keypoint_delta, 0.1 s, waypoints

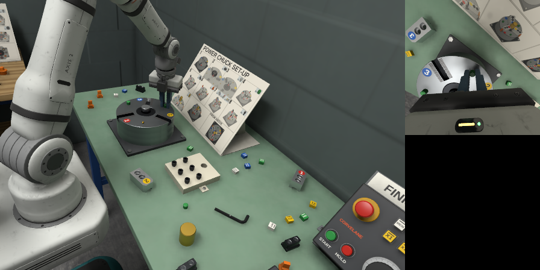R -79 508 896, 2 100 8, 96 0 -27, 13. Base. Camera 1474, 7 58 81, 99 -12 0

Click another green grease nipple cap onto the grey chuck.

R500500502513501493487500500 B500500500
